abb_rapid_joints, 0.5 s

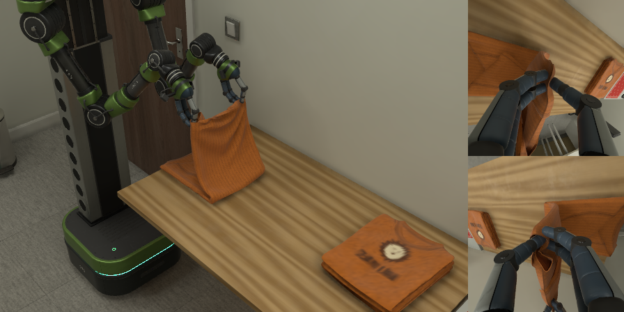R joints -36 20 118 -31 -82 -157, 576 25 1072, 39 0 -92, -92 0 -39, 0, tips 0 -8 144, 12 2 146, -12 3 146. L joints -2 12 132 -16 -82 -170, 575 248 1072, 38 10 -92, 89 24 39, 0, tips 0 13 145, 12 -5 147, -12 -5 147. Torso joints 615. Base. Camera 1906 -1003 2109, -60 55 -58, 68 73 0
T_ROB_R: MoveAbsJ [-35.6,20.3,118.5,-31.4,-82.2,-157.3], vmax, fine, tool0;
T_ROB_R: g_MoveTo 0.0;
T_ROB_R: Set_thumb [0.0,-8.2,144.4];
T_ROB_R: Set_index [11.5,2.4,146.1];
T_ROB_R: Set_middle [-11.5,3.1,146.0];
T_ROB_L: MoveAbsJ [-2.4,11.6,132.1,-15.9,-82.1,-169.6], vmax, fine, tool0;
T_ROB_L: g_MoveTo 0.4;
T_ROB_L: Set_thumb [0.0,12.8,144.8];
T_ROB_L: Set_index [11.5,-4.7,146.9];
T_ROB_L: Set_middle [-11.5,-4.7,146.6];
Set_torso [615.3];
Set_base [0.0,0.0,0.0];

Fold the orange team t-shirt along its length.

T_ROB_R: MoveAbsJ [-38.8,11.6,121.0,-36.1,-75.2,-151.6], vmax, fine, tool0;
T_ROB_R: Set_thumb [0.0,17.5,129.1];
T_ROB_R: Set_index [11.5,-18.0,134.4];
T_ROB_R: Set_middle [-11.5,-17.8,134.1];
T_ROB_L: MoveAbsJ [-3.0,1.0,134.8,-17.5,-71.6,-166.5], vmax, fine, tool0;
T_ROB_L: g_MoveTo 0.0;
T_ROB_L: Set_thumb [0.0,-15.1,129.1];
T_ROB_L: Set_index [11.5,18.4,133.8];
T_ROB_L: Set_middle [-11.5,17.1,134.5];
Set_base [-0.2,0.0,0.0];
